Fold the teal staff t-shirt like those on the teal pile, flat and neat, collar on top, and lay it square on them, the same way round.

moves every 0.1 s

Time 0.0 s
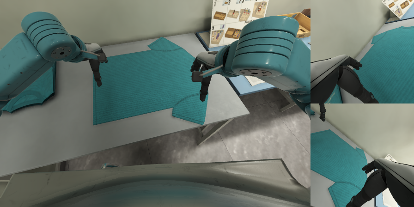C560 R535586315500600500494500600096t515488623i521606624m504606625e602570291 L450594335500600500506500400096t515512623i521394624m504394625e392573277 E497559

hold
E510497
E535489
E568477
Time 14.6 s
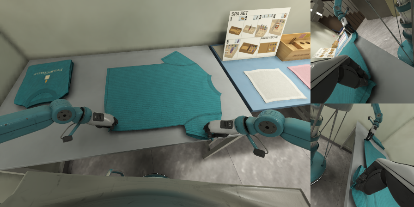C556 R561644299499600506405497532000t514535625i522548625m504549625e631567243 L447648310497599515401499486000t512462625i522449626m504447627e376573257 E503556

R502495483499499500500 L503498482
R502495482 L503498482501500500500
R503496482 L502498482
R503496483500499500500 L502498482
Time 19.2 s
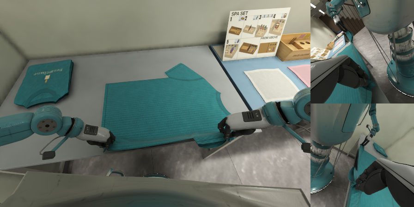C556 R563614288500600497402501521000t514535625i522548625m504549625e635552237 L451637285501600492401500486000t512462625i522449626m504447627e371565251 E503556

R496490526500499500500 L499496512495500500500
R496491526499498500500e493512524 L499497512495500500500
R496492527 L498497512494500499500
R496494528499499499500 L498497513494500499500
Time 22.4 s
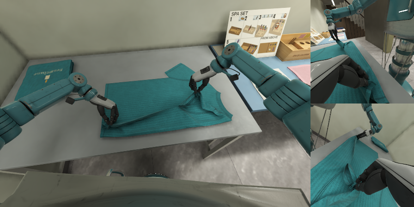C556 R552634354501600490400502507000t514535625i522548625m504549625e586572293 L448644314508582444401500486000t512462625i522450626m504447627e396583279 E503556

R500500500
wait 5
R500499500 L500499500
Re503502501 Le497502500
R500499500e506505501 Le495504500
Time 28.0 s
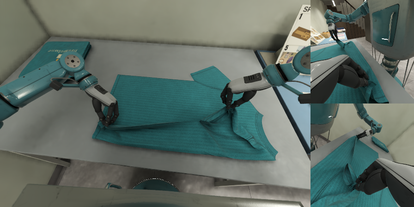C556 R567604312499599490405502531000t514535625i522548625m504549625e629561252 L456614299494582443401500511000t512462625i522450626m504447627e391575278 E503556

hold
hold
hold
R500502502 L500501501
R501504503499499500500 L500502503499500500500
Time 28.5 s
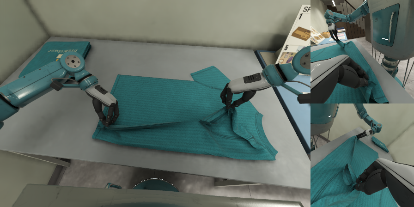C556 R567604312499599490405502531000t514535625i522548625m504549625e629561253 L456614300494582443401500511000t512462625i522450626m504447627e391575278 E503556

R501505504498498501500 L501503504
R501506505498498501500 L501503505498500500500
R501507506498499500500 L501504505
R502507506498499500500 L501504505498500501500
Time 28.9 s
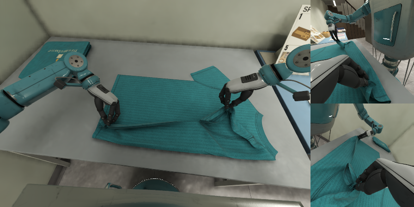C556 R568606314499599487404502529000t514535625i522548625m504549625e627563255 L456615301494580441401501511000t512462625i522450626m504447627e393576279 E503556

R502507507498498501500 L501504505498500501500
R501508507497497501500 L501504506498500500500
R501508507497498500500 L501504506498500500500
R501508507497498500500 L500504506498500501500
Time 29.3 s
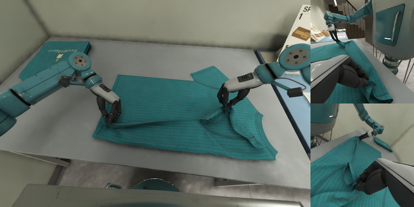C556 R568610317498598482403503525000t514535625i522548625m504549625e625565259 L457617304493578438401500511000t512462625i522450626m504447627e396577281 E503556

R501509506497498501500 L500504506498500501500
R500509506497498501500 L501505506498500500500
R501509507497498501500 L501505506498500500500
R501508507497498501500 L501504505498500500500
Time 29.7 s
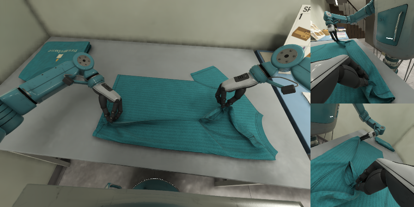C556 R569614320497597478403502522000t514535625i522548625m504549625e621567263 L457619306493576436401500511000t512462625i522450626m504447627e399577283 E503556

R501508507497497501500 L500504505498500500500
R501508506497497500500 L500504505497500501500
R500508506496498500500 L500504505
R500508505497498501500 L500503504498500500500
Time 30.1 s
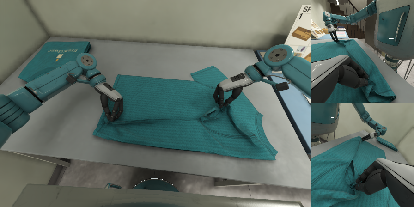C556 R569617322497596472402502519000t514535625i522548625m504549625e618569267 L457621308492574433401500511000t512462625i522450626m504447627e402578285 E503556

R500507505497498501500 L500503504498500500500
R500506505497498501500 L500503504498500500500
R500505505497498501500 L500503504
R500505504498498501500 L500503503499500500500
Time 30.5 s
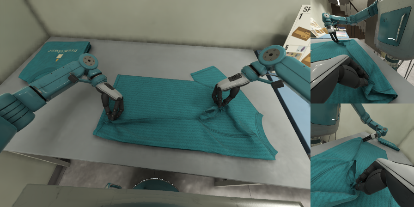C556 R569619324496595468401501516000t514535625i522548625m504549625e614571271 L457622310493572431401500511000t512462625i522450626m504447627e404578286 E503556

R500505503498499500500 L500502503498500501500
R500504502498499500500 L500502502
R500503502
R499501501
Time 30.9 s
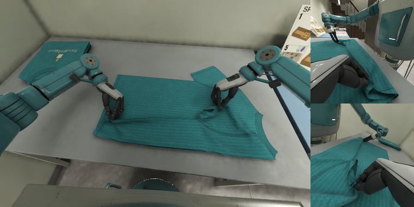C556 R569621325496594466401501514000t514535625i522548625m504549625e612571273 L457622310492571430401500511000t512462625i522450626m504447627e406579287 E503556

hold
hold
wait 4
R500497498 L500499499
R500494497 L499497498
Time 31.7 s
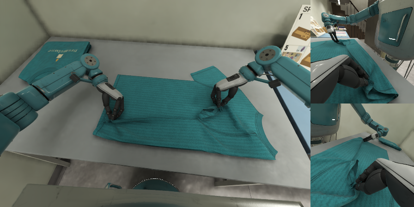C556 R569621325496594466401501514000t514535625i522548625m504549625e612571273 L457622310492571430401500511000t512462625i522450626m504447627e405579287 E503556

R500491495500501500500 L499496496
R499490495 L499496495501500499500
R500490494 L499495495
R499489493 L499495494501501500500
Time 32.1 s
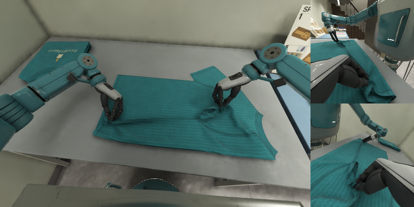C556 R568617323496594466401502515000t514535625i522548625m504549625e614570271 L456621308493572431401500511000t512462625i522450626m504447627e403578286 E503556

R499489492500501500500 L499495493501501500500
R499488491 L499495493501500500500
R499488491499501500500 L499495492501500500500
R499488490 L499495492501500500500
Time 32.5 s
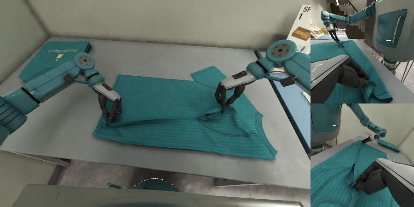C556 R568612319496594466401502517000t514535625i522548625m504549625e617569268 L456618305492573432401500512000t512462625i522450626m504447627e400578284 E503556

R499489489500501500500 L499495491501500499500
R499489489 L499496491501500499500
R499490488 L499496490501500500500
R499490488499501500500 L499496490501500500500
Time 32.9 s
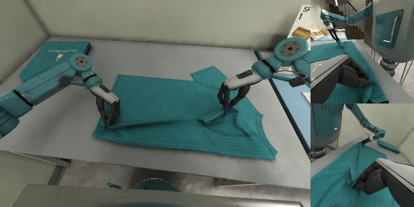C556 R568607314496594466402502518000t514535625i522548625m504549625e621567264 L456616301492574433401500512000t512462625i522450626m504447627e396577281 E503556

R498490487e508492491 L499497490
R498491487 L498497490501500500500
R498492487 L498497490
R498492487500500500500 L499498490
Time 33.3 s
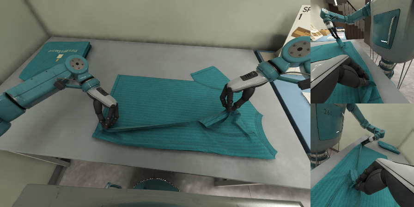C556 R567603309496594466402502518000t514535625i522548625m504549625e624564260 L455615297492575434401500512000t512462625i522450626m504447627e393577278 E503556

R499492487 L499498491501500499500
R499494487 L499498491
R499495488 L499498491
R498495490 L499499492
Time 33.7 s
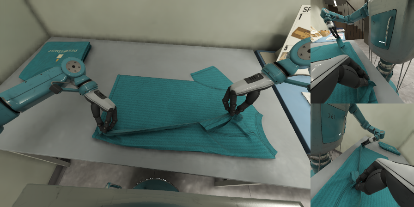C556 R566601303496594466402502519000t514535625i522548625m504549625e627563256 L455615293493576435401501512000t512462625i522450626m504447627e390577276 E503556

R499495491500501500500 L499499493
R499496492 L499499494501500500500
R500498495
hold
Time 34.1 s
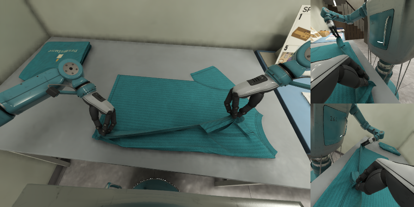C556 R566599300496594466402503520000t514535625i522548625m504549625e628561254 L454614291493576436401501512000t512462625i522450626m504447627e388576274 E503556

L500501500
hold
hold
hold
hold
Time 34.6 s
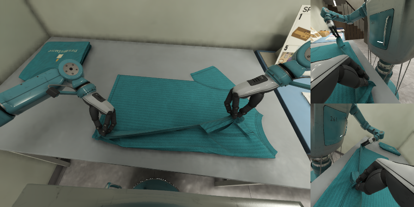C556 R566599300496594466402502520000t514535625i522548625m504549625e628561254 L454614291493576436401501512000t512462625i522450626m504447627e388576274 E503556

R499496496499500500500 L500497499
R499491492497500500500 L500495498e496495501
R500488490497500500500 L499494497
R500488489497500500500 L499494496
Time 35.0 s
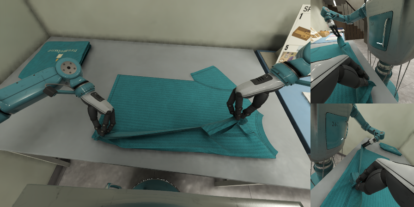C556 R566595297496593463402503520000t514535625i522548625m504549625e629560253 L454612290493577436401501512000t512462625i522450626m504447627e387574274 E503556

R500487488496500500500 L500493496
R500486487495499501500 L500493496
R500485487495500501500 L500493496500500501500
R499485485495500501500 L499493495
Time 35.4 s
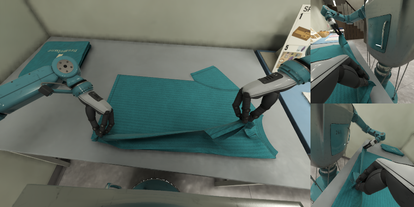C556 R566589291495590457402504519000t514535625i522548625m504549625e630558251 L454609288493577436401500512000t512462625i522450626m504447627e386573273 E503556

R499486484495500500500 L499493494
R500487484495500500500 L500494494
R500488484494500501500 L500494494
R499490483494499501500 L500494494
